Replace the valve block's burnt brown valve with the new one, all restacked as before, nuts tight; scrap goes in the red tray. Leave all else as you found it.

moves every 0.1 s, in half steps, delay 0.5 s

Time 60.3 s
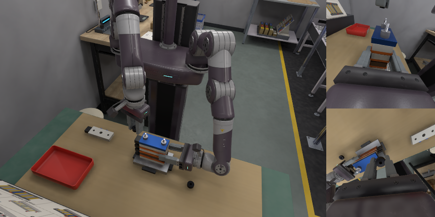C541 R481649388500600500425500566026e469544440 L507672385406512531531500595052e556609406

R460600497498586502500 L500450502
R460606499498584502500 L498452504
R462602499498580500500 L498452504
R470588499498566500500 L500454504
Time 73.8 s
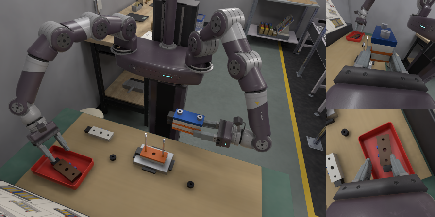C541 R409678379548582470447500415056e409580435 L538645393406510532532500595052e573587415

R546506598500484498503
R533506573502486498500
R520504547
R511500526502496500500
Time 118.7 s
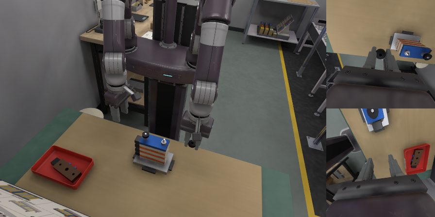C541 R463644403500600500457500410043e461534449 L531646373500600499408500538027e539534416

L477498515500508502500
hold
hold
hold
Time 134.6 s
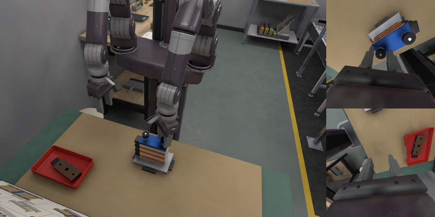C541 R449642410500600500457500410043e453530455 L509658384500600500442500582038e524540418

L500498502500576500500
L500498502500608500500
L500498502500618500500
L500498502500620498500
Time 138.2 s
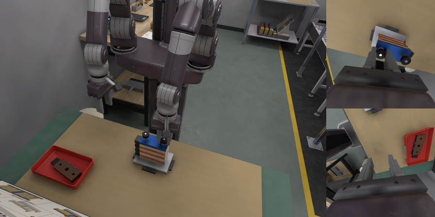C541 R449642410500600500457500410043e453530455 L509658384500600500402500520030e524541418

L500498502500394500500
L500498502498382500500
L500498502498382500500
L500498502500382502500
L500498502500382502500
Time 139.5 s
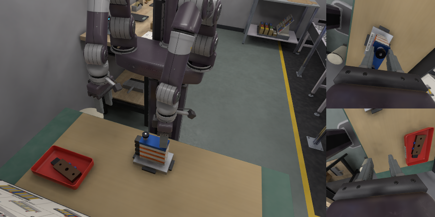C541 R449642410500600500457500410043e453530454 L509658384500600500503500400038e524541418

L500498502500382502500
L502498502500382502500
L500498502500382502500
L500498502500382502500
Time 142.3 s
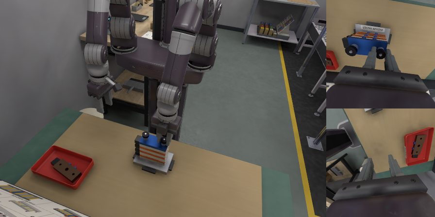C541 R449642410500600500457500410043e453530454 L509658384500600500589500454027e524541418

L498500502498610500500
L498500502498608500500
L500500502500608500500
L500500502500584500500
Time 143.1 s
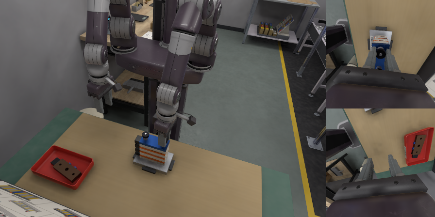C541 R449642410500600500457500410043e453530454 L509658384500600500449500414026e524541418

L500498500500554500500
L500498502498540500500
L500498502498516500500
hold
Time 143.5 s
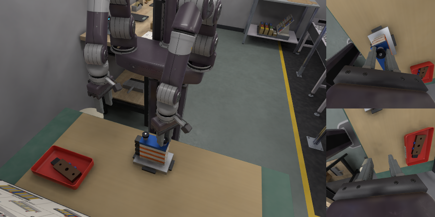C541 R449642410500600500457500410043e453530454 L509658384500600500421500439027e524541418

hold
L500498502500500500524
hold
hold
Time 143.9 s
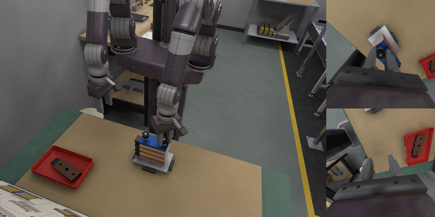C541 R449642410500600500457500410043e453530454 L509658384500600500408500461027e524541418

hold
L500498502
L500488502
L502476502
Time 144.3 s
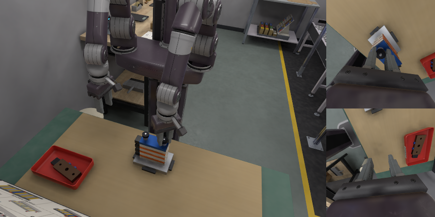C541 R449642410500600500457500410043e453530455 L509658384500600500407500462038e524541418

L512458502500496500500
L526444499500492500500
L554442496500482500500
L580448491500474500500
L598456488500470500500
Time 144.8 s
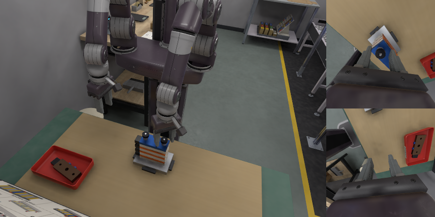C541 R449642410500600500457500410043e453530455 L509657384500600500407500462050e524540418

L600464488502468498500
L578474491502474498500
L550482494500484498500
L524490499500492498500
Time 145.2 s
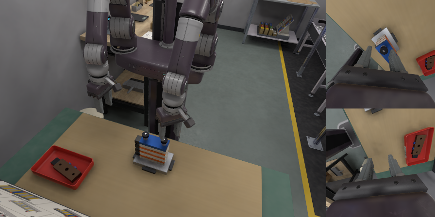C541 R449642410500600500457500410043e453530454 L513648384500600500409500458050e530533423

hold
L500498502
hold
hold
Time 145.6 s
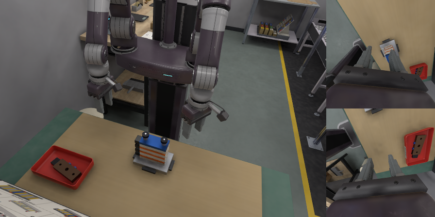C541 R449642410500600500457500410043e453530454 L534639381499600500422499438050e541529426

hold
hold
hold
hold
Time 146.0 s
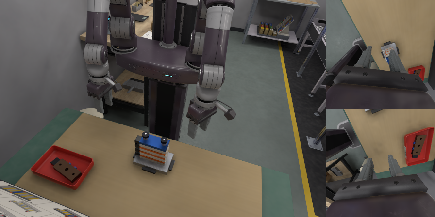C541 R449642410500600500457500410043e453530454 L537638381500600500424500435050e542528427

hold
hold
hold
hold
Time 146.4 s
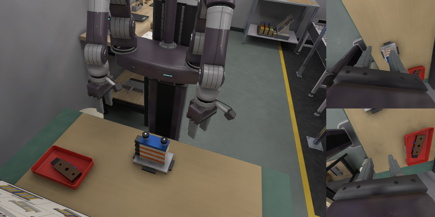C541 R449642410500600500457500410043e453530454 L537638381500600500424500435050e542528427

hold
hold
hold
hold
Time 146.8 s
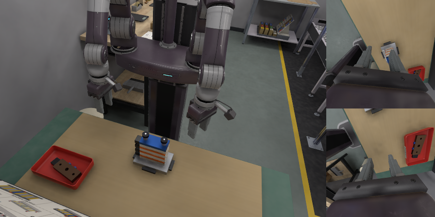C541 R449642410500600500457500410043e453530454 L537638381500600500424500435050e542528427

done
